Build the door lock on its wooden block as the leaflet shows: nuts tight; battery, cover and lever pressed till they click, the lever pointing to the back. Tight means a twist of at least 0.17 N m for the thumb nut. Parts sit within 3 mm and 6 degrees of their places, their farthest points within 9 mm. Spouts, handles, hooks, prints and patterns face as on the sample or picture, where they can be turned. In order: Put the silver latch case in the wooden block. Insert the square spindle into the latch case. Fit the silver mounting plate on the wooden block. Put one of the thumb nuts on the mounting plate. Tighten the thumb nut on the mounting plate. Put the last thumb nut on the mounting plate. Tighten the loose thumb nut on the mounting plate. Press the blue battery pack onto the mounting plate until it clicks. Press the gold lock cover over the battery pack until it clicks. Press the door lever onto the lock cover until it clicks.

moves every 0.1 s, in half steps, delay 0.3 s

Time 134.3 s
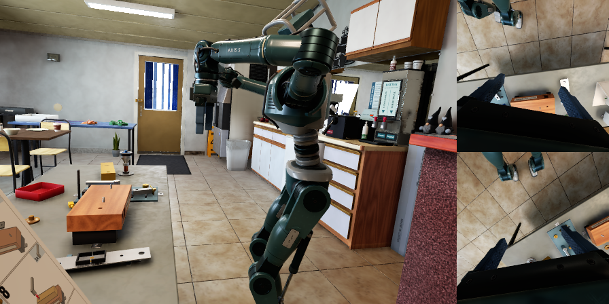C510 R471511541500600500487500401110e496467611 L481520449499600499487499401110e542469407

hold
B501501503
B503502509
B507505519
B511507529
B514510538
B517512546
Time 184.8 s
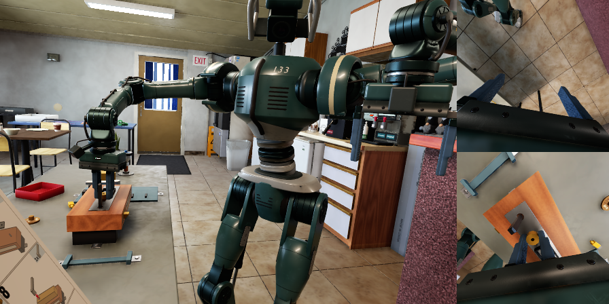C510 R415569433500600500401500511023e410493505 L567520359500600499579499438110e635469390

R500500500500588500500
R500500500500608500500
R500500500500612500500
R500500500500612500500e500500500
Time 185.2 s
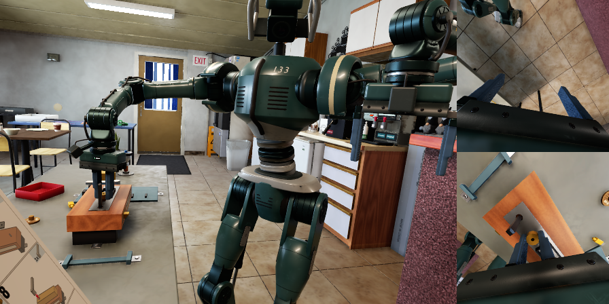C510 R415569433500600500403500525022e410493505 L567520359500600499579499438110e635469390

R500498500500610500500
R500498500500610500500
R499498502502612501500
R499498502502612501500
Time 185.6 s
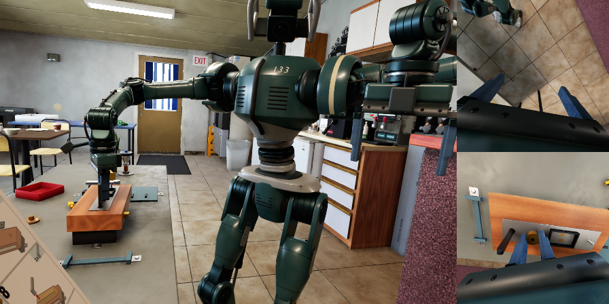C510 R415569432501600500452501588022e410494505 L567520359500600499579499439110e635469390

R499498502502614501500e500500500
R499498502502610501500
R499498502502612501500
R499498504502612501500
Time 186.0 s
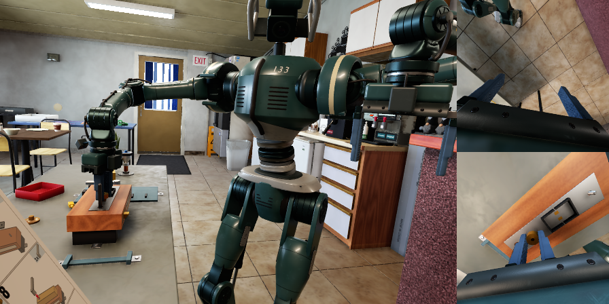C510 R415569432500600499531501595022e410495506 L567520359500600499579499439110e635469390

R499498504502612501500e500500500
R499498504502612501500
R501498504503614499500
R501498504501612498500e500502500
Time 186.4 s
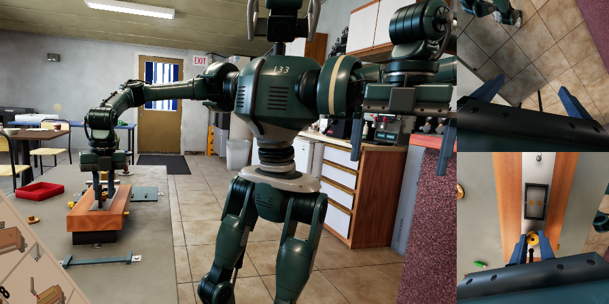C510 R415569432500600499591500542022e410496506 L567520359500600499579499438110e635469390

R501498504503612499500
R501498503503610499500
R501498503500612500500
R503498503500612500500e500500500
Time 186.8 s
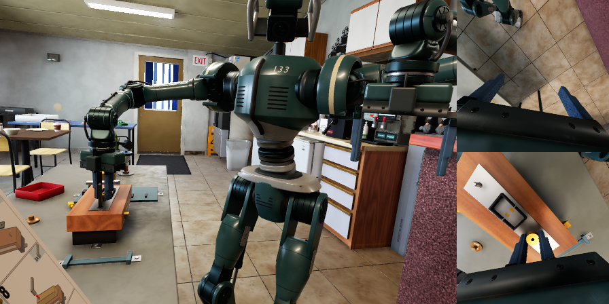C510 R415569432500600499592500461022e410497506 L567520359500600499579499438110e635469390

R503498503501612498500
R503498503501612498500
R503498503500612500500
R504498501500612500500e500502500
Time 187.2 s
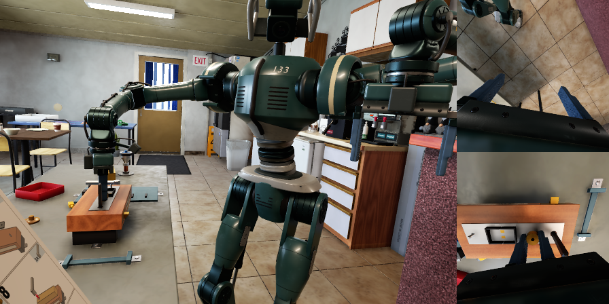C510 R415569432500600499535500406022e411498506 L567520359500600499579499438110e635469390

R502498501501612498500
R502498501501612498500
R502498501500602500500
R502498501500566500500
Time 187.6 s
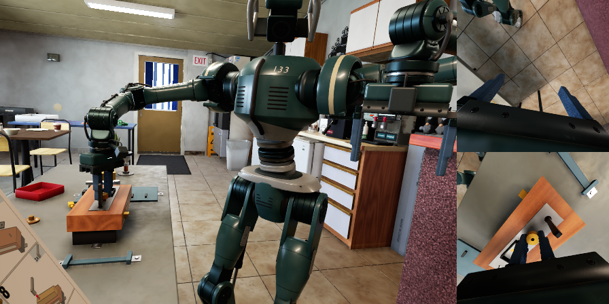C510 R415569432500600500455499411022e411499506 L567520359500600499579499438110e635469390

hold
hold
hold
R502498501500500500510
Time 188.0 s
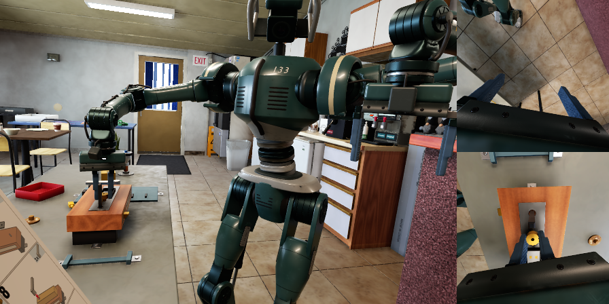C510 R415569433500600500408500460022e411500507 L567520359500600499579499438110e635469390

R502498501500500500509
R500498500
hold
R500500500500476500500
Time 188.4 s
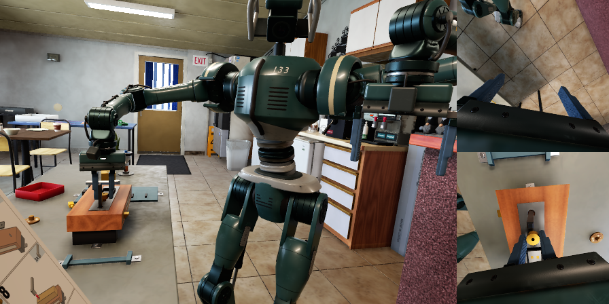C510 R415569433500600500408500462030e411500507 L567520359500600499579499438110e635469390

R500500500500432500500e499490497
R500500500500400500500
R500500500500390500500
R500502500501388498500
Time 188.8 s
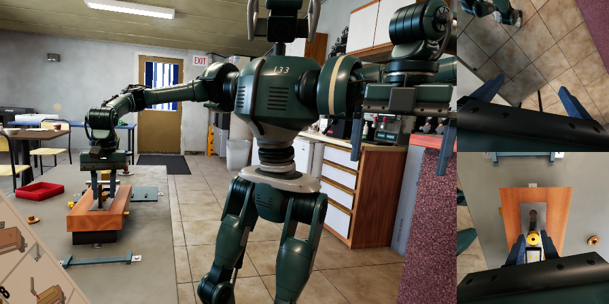C510 R415569433500600500413500450031e411500507 L567520359500600499579499438110e635469390

R500500500500390500500e499492497
R500500500500388500500
R500500500500388500500
R500500500500390500500
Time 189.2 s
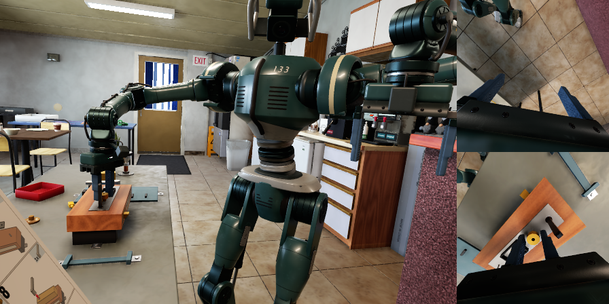C510 R415569432500600500476500403031e411499506 L567520359500600499579499438110e635469390

R500500500500390500500e498490499
R500500500500390500500
R500500500500388500500
R500500500500388500500
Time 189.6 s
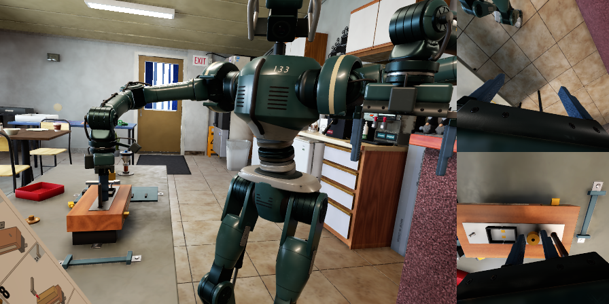C510 R415569433500600500555500417031e411498506 L567520359500600499579499438110e635469390

R500500500500390500500e499492497
R500500500500390500500
R500500500500388500500
R500500500500390500500
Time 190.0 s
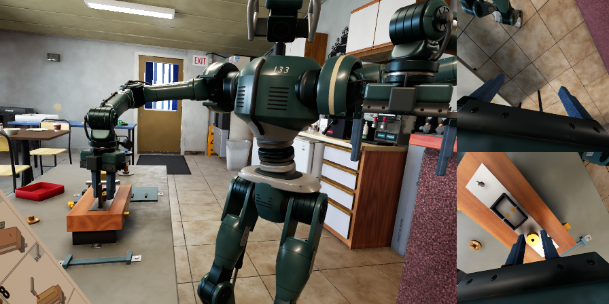C510 R415569432500600500599500484031e410497506 L567520359500600499579499438110e635469390

R500500500500388500500e499492496
R500500500500390500500
R500498500500388500500
R500500500500388500500
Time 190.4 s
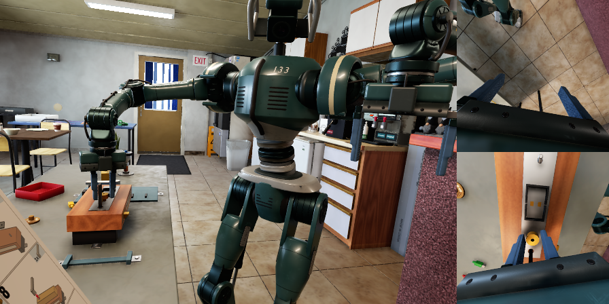C510 R415569433500600500579500561031e410496506 L567520359500600499579499438110e635469390

R500500500500388500500e499496502
R500500500500388500500
R500500500500388500500e499492502
R500500500498390499500
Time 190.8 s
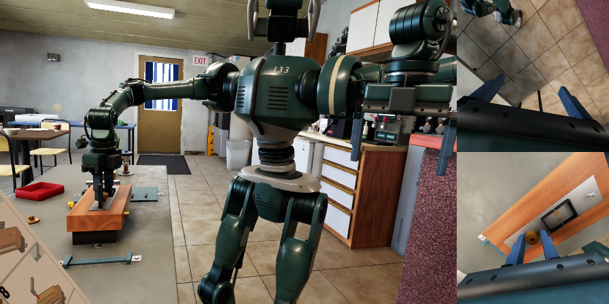C510 R415569432500600500509500600031e410495505 L567520359500600499579499438110e635469390

R500500500500390500500
R500500500500390500500
R500500500500388500500e499490497
R499500502500414500500
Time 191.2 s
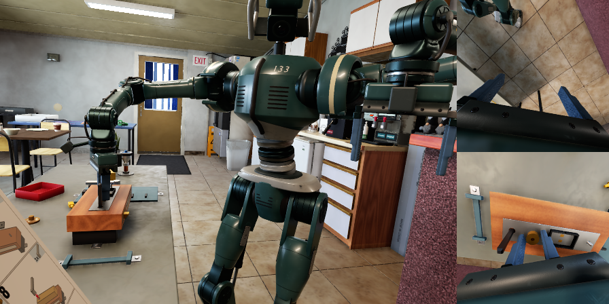C510 R415569433500600500433500574031e410494505 L567520359500600499579499438110e635469390

R500500500500458500500
R500500500
hold
R500500500500500500469
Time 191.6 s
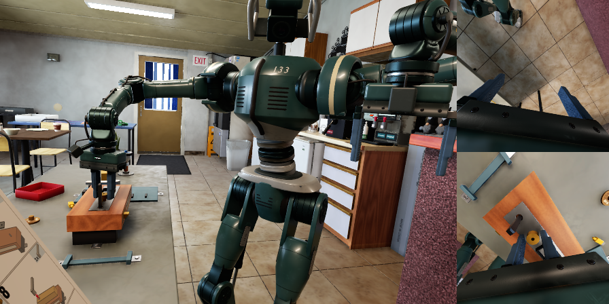C510 R415569433500600500401500515031e410493505 L567520359500600499579499438110e635469390

hold
hold
hold
hold
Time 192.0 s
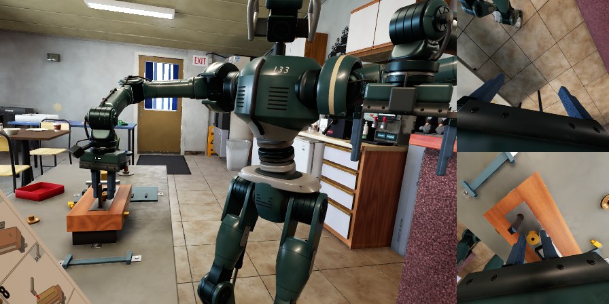C510 R415569433500600500401500513025e410493505 L567520359500600499579499439110e635469390

hold
R500500500500526500500
R500500500500568500500
R500500500500598500500
R500500500500610500500
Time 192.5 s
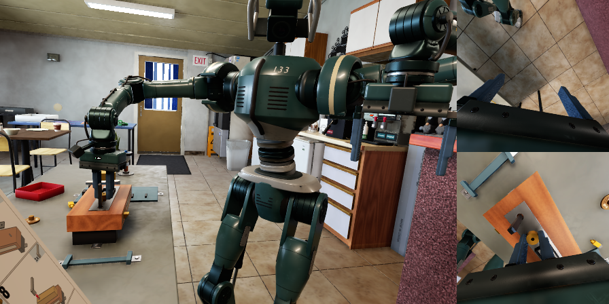C510 R415569433500600500401500515022e410493505 L567520359500600499579499438110e635469390

R500500500500612500500e500500500
R500500500500612500500
R500500500500612500500
R499500502500610500500
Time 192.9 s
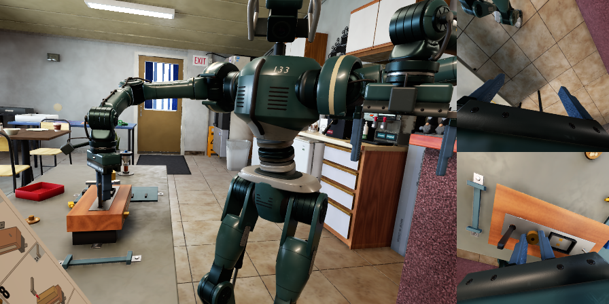C510 R415569432500600500435500576022e410494505 L567520359500600499579499438110e635469390

R499500502500612500500e500500500
R499500502500612500500
R499500502500612500500
R499500502500610500500
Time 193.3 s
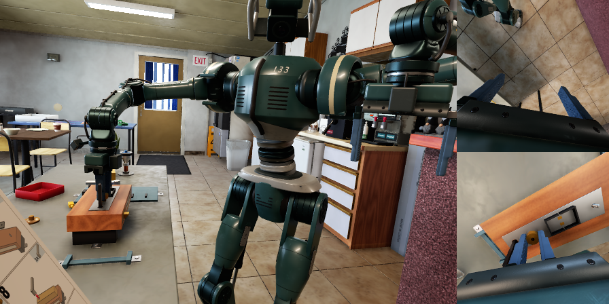C510 R415569432500600500511500599022e410495505 L567520359500600499579499439110e635469390

R499500502500610500500e499498502
R499500504500612500500
R499500504500612500500
R501498504500612500500
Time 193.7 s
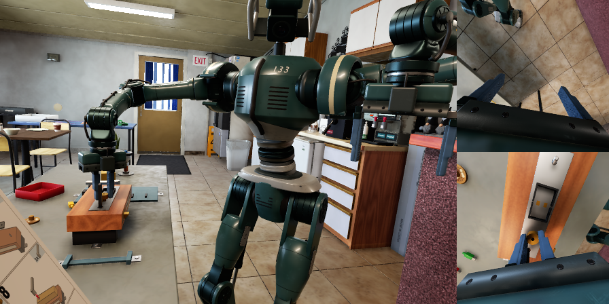C510 R415569432500600500581500559022e410496505 L567520359500600499579499438110e635469390

R501498504500610500500
R501498504502612501500e500500500
R501498503502612501500
R501498503500610500500
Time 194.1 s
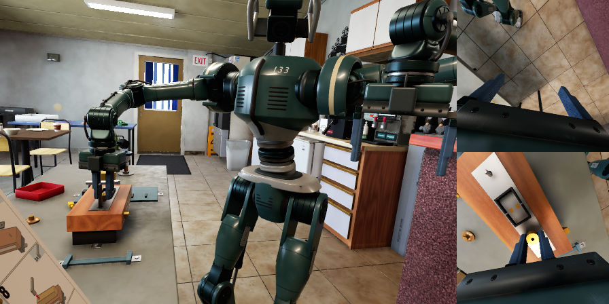C510 R415569432500600499598500480022e410496506 L567520359500600499579499439110e635469390

R501498503501610498500
R503498503501612498500e500500500
R503498503500610500500
R503498503500610500500
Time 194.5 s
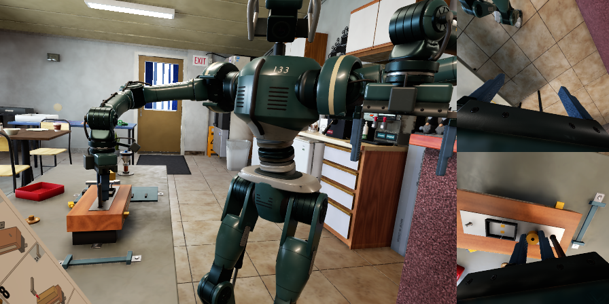C510 R415569432500600499552499415022e410497506 L567520359500600499579499438110e635469390

R504498501501612498500
R502498501501610498500e501502498
R502498501500612500500
R502498501500612500500
